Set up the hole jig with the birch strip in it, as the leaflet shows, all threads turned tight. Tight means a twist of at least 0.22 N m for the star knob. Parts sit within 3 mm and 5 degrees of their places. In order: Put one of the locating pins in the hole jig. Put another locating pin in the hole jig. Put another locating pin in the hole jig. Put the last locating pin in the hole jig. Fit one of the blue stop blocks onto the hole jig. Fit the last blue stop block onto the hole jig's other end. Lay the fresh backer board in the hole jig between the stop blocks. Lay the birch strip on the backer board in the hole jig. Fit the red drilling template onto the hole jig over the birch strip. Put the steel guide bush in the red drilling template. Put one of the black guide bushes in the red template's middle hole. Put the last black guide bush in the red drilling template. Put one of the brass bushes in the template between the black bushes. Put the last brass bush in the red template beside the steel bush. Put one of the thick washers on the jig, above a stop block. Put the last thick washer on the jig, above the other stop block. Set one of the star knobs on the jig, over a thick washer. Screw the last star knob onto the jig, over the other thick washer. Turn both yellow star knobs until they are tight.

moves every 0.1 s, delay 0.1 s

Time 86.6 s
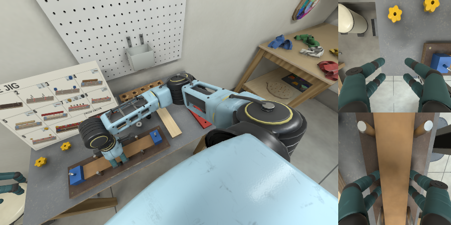C555 R449634286500600500548500412050t519467631i519534631m481534631r481467631e513577328 L375615253500600500589500546037t519527631i519473631m481473631r481527631e388543179

Rt500496500i500504500m500504500r500496500
R501498499t500494500i500505500m500505500r500494500
R501496500t500494500i500505500m500505500r500494500
R503489502500501500500t500497500i500503500m500503500r500496500
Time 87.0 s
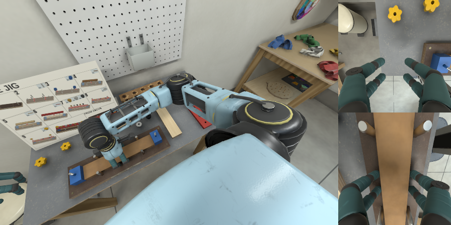C555 R449634286500600500548500412059t519463631i519538631m481538631r481463631e513577328 L375615253500600500589500546037t519527631i519473631m481473631r481527631e388543179

R505480505500504500500i500501500m500501500r500499500
R513471515500512500500
R522467527500521500500
R532472540500531499500
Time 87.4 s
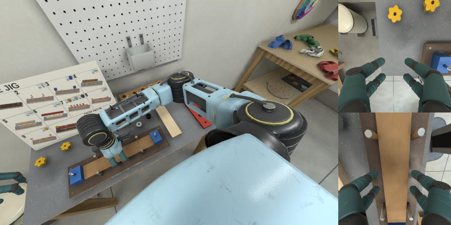C555 R450629288500600500544500410064t519460631i519540631m481540631r481460631e514576330 L375615253500600500589500546037t519527631i519473631m481473631r481527631e388543179

R539481549500537499500
R543491554500541499500
R545498556500543500500
R545501556500544499500
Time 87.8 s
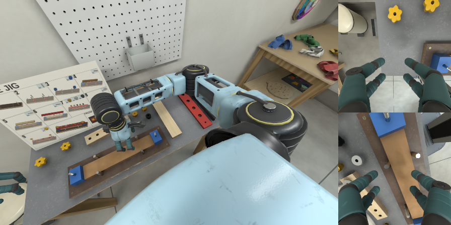C555 R460622301500600500510500401064t519460631i519540631m481540631r481460631e528573336 L375615253500600500589500546037t519527631i519473631m481473631r481527631e388543179

R546503556500544499500
R546503556500544499500
R546504557501544499500
R545506557501543499500
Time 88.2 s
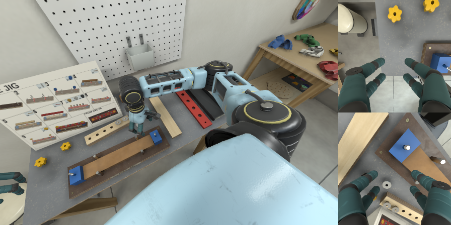C555 R474623319500600499464499407064t519460631i519540631m481540631r481460631e548572338 L375615253500600501589500546037t519527631i519473631m481473631r481527631e388543179

R544509555501543499500e548486494
R541517551501540500500 L501499500
R537524544501535500500
R527528532501525500500
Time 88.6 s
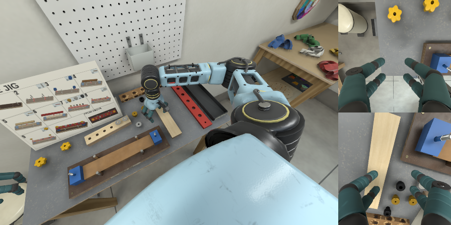C555 R487625336500600500425500433064t519460631i519540631m481540631r481460631e564568337 L375614253500600500589500546037t519527631i519473631m481473631r481527631e388543179

R517527520500515500500
R508519509
R503511503
R502504500501501500500
